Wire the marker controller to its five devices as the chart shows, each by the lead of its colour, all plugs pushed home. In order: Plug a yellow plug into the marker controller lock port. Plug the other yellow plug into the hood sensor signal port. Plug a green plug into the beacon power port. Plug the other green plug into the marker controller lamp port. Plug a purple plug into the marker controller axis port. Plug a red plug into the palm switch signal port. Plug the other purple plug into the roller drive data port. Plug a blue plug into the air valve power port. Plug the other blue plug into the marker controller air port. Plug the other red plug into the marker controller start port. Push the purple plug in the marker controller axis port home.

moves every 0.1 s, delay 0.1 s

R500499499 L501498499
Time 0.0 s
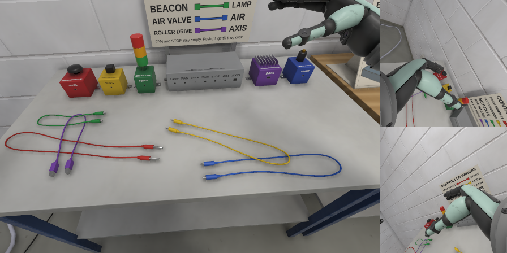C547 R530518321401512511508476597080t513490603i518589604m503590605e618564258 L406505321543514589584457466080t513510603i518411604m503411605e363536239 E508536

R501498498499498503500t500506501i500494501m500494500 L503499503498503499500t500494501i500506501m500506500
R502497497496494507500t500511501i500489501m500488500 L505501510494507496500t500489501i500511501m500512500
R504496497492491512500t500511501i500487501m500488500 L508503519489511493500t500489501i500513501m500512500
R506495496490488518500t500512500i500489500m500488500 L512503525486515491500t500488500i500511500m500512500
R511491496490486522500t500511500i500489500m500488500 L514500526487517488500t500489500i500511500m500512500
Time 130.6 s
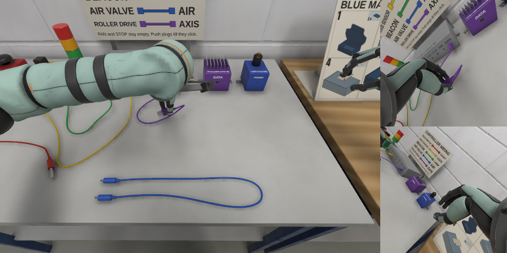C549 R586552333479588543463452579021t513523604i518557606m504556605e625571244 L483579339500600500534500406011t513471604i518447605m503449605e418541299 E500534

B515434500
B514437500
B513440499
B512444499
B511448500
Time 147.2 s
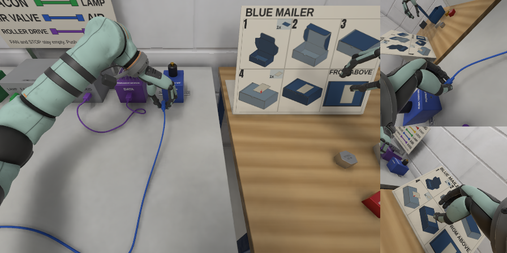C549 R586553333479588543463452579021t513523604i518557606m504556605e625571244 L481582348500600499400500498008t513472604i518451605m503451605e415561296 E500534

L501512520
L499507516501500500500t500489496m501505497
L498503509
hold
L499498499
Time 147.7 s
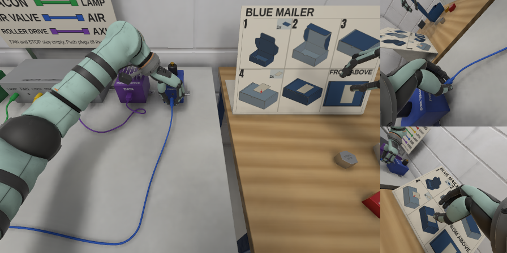C549 R586553333479588543463452579021t513523604i518557606m504556605e625571244 L484588357500600499400500501008t513472604i518451605m504452605e425560299 E500534

hold
hold
L499499502500501500500
L499498506499503500500
L500498507498503500500
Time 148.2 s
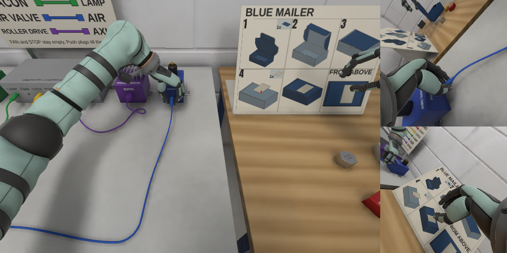C549 R586553333479588543463452579021t513523604i518557606m504556605e625571244 L484588358500600499400500502008t513472604i518451605m504452605e426560299 E500534

L500498506499503500500
L499498504
L499498503
L498499503
L498499503
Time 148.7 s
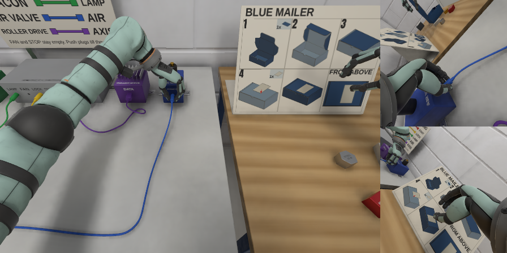C549 R586553333479588543463452579021t513523604i518557606m504556605e625571244 L484588362500600498400500506008t513472604i518451605m504452605e433556301 E500534

hold
hold
hold
L498499500t500482493i499511495m500507497
L498499501t501474488i499517492m500510495
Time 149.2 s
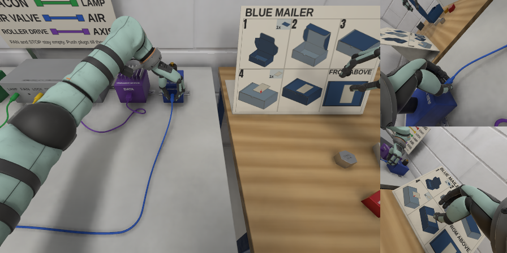C548 R586553333479588543463452579021t513523604i518557606m504556605e625571244 L484588363500600498400500506008t514472604i518451605m504452604e435555301 E500534

hold
L499499501t501474488
L499499502
L499499504t501471487i492513494
L498499506
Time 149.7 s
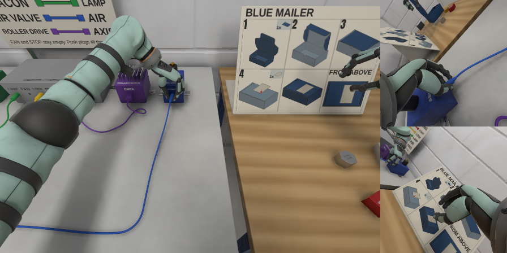C548 R586552334479588543463452579021t513523604i518557606m504556605e625572245 L484588364500600498400500506006t515473604i525455604m504453604e436554302 E500534

L497500507
Lt499473487i494517491m500510495
hold
L497500502t500474487i496518491m500510496
hold
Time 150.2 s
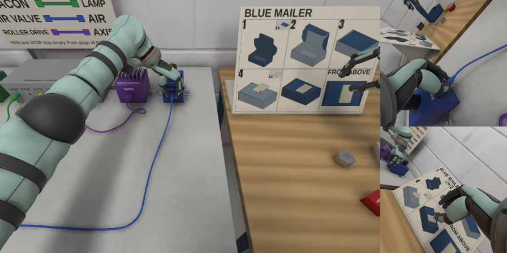C548 R585553334479588543463452579021t513523604i518557606m504556605e625572246 L484588366500600498400500507006t516470604i518451605m504452604e440551303 E500534

L497500502499499500500t500480491i499514494m500507497
L498500501t500493498i500505499m500503499
L499500500t500501500i501500500m500500499
L499499498t499501500i501499500m500499500
L500499497t499501500i501498500m499498500
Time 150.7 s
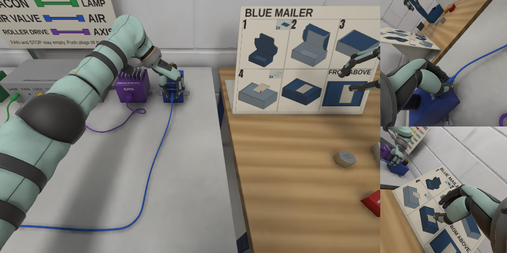C548 R585553334479588543463452579021t513523604i518557606m504556605e625572245 L484588366500600498400500507009t517472604i517450605m504451605e440551302 E500534

Lt499502500i500498500m499497500
Lt499505500i500495500m499494500
Lt497505500m500492501
Lt497503500m500492501
L499496497
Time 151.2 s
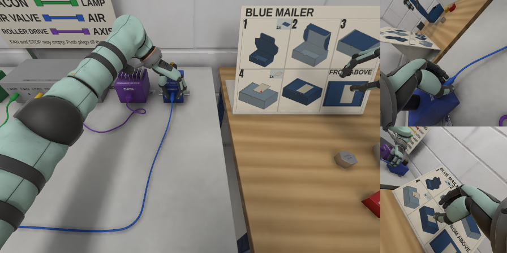C548 R586553333479588543463452579021t513523604i518557606m504556605e625571244 L484588365500600497400500506019t515477604i517445605m504445605e439552302 E500534

L499486493m499496500
L498475487500499500500t499500500
L493473474500498499500m500502500
L485478462500496499500m500503500
L469488464500491500500
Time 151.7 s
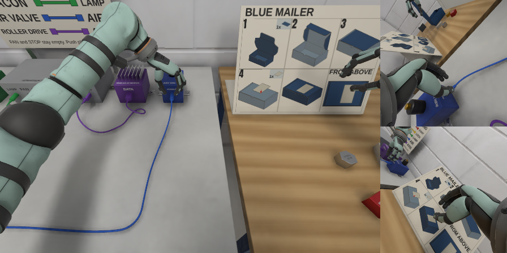C549 R585553333479588543463452579021t513523604i518557606m504556605e625571244 L482579357500600498400500504022t513478604i517444605m503441605e429554301 E500534

L456496472499487500500
L450500477499486499500m500501500
L449501479499485499500
L449502479499485499500
L448501479499485500500
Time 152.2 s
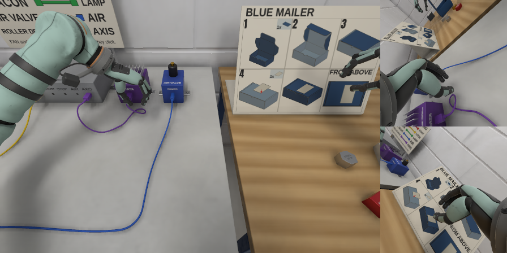C549 R586553333479588543463452579021t513523604i518557606m504556605e625572244 L459577344501600500402500478021t513478604i517444605m503444605e399561288 E500534

L448501479499485500500
L449501479499485500500
L449501480499485500500
L449501480499485500500
L449501480500485500500
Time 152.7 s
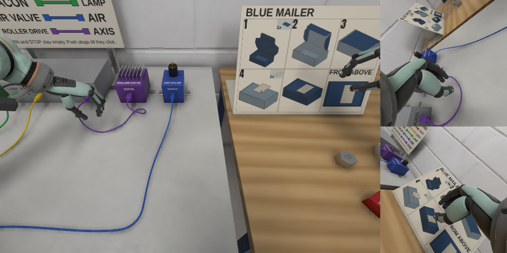C548 R586552333479588543463452579021t513523604i518557606m504556605e626572244 L431578333501600500413501452021t513478604i517444605m503444605e377560267 E500534

L449501479500485501500
L448501479499484501500
L450502478499484500500e486486457
L453502473500483500500e489490453
L457502468500482501500e492499452
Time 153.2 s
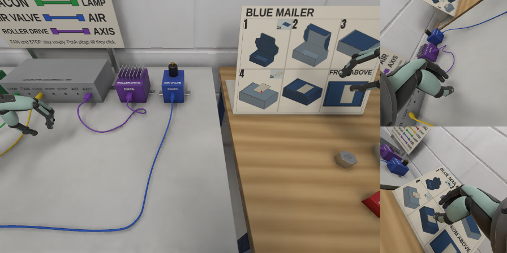C548 R586552334479588543463452579021t513523604i518557606m504556605e626572244 L404580322501600500431501428021t513478604i517444605m503444605e364552242 E500534

L464502462499481501500e496512453
L469502456499480501500e500521451
L475502451499479501500
L480503448499478501500
L483502447499478501500
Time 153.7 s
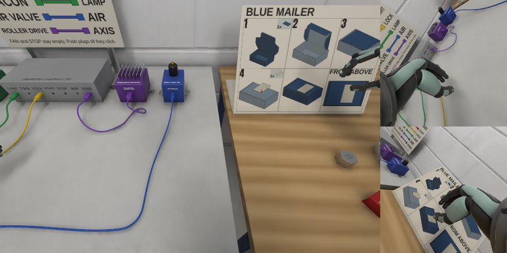C549 R586552334479588543463452579021t513523604i518557606m504556605e626571245 L387581300500600501462501408021t513478604i517444605m503444605e363559213 E500534

L484503447498478500500
L484503447498478500500
L485503451499480500500e525512452
L491501469499488500500
hold
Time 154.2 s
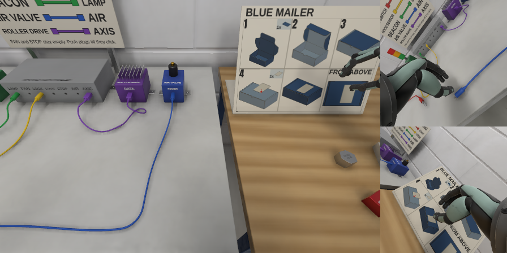C548 R586552334479588543463452579021t513523604i518557606m504556605e626572245 L378583273500600501499501400021t513478604i517444605m503444605e374568184 E500534

L499500498499499500500
hold
L500502499
L500516497500499500500t500499500
L499530495500498499500
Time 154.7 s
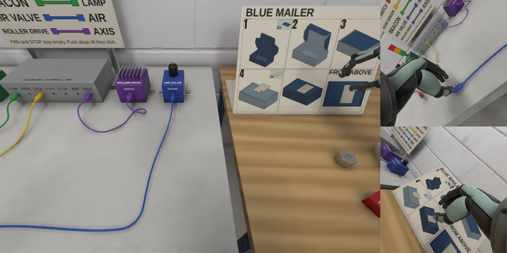C548 R586553334479588543463452579021t513523604i518557606m504556605e626572245 L378585272500600500501500400021t513478604i517444605m503444605e375568182 E500534

L499529496
L500521499
L500510499e504509503
L500502499e501504503
Le500502502
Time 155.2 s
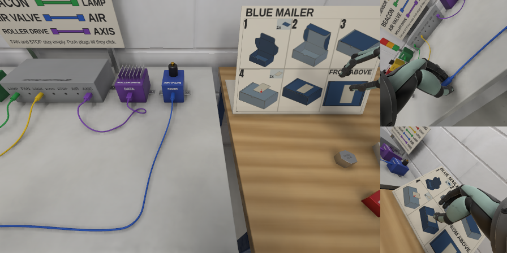C548 R586552334479588543463452579021t513523604i518557606m504556605e625571245 L378596271501600500503500400020t513477604i517444605m503444605e380577180 E500534

Lt500498500i500503500m500503500
Lt500496500i500505500m500505500
hold
Lt500495500i500505500m500505500
Lt500495500i500505500m500505500
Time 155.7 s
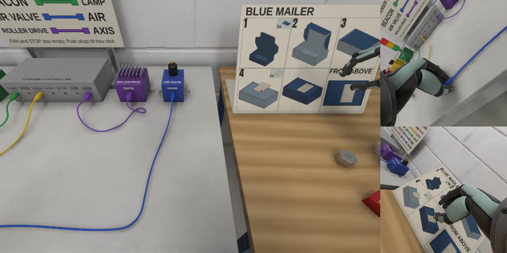C549 R586552334479588543463452579021t513523604i518557606m504556605e625571245 L378596271501600500503500400015t513475605i517448605m503448605e380577180 E500534

Lt500494500i500505500m500505500
Lt500498500m500503500
Lt501493498i500503499m500501499
Lt501488496i500505497m500502498
Lt501484495i500507497m500503498
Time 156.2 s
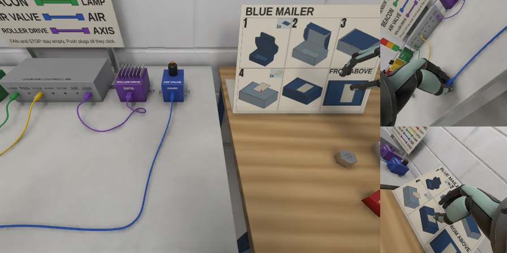C549 R586552334479588543463452579021t513523604i518557606m504556605e625571245 L378596271501600500503500400010t513474605i517452606m503452605e380577180 E500534

Lt501486495
Lt501486495i499508497m501504498
hold
Lt501487496
hold
L499498499
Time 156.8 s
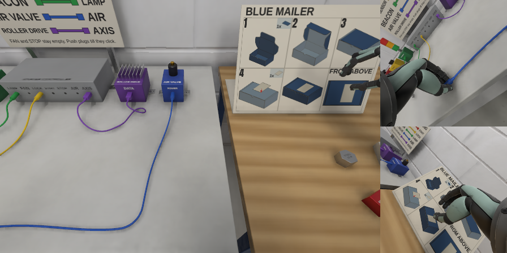C549 R586552334479588543463452579021t513523604i518557606m504556605e625571245 L378596271501600500503500400008t513473604i517452605m504452605e380577180 E500534

L500486500
L502473502500501500500
L511472510500507500500
L521477519500514500500
L528484527500519500500e478488535
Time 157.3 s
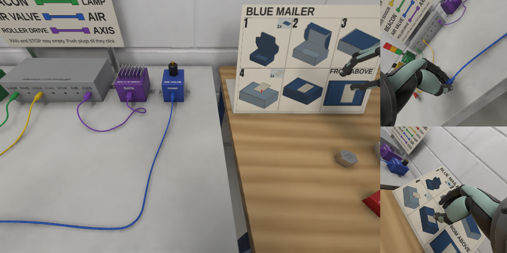C549 R586552334479588543463452579021t513523604i518557606m504556605e626571245 L380588273500600500498500400008t513473604i517452605m504452605e376570182 E500534

L532490531501521500500
L533492532501522500500
L533492532500522500500
L534492532501522499500
L534492531501522499500
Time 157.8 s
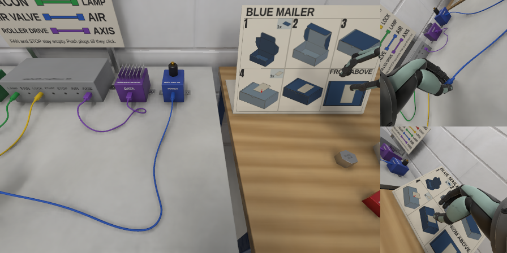C549 R586552334479588543463452579021t513523604i518557606m504556605e626571245 L395583288500600499464499407008t513473604i517452605m504452605e365561204 E500534

L534492531501522499500
L531492530501520499500e498473546
L518494518501512500500
hold
L500498499501501499500
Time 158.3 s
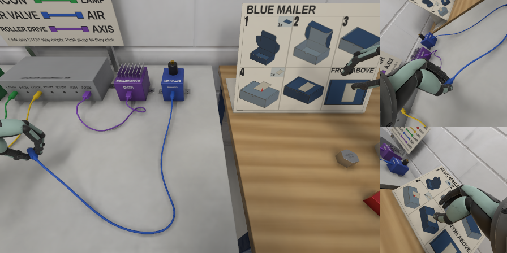C549 R586552333479588543463452580021t513523604i518557606m504556605e626570244 L413578305499600499431498428008t513473604i517452605m504452605e362547226 E500534

hold
L500499499501500499500
hold
hold
hold
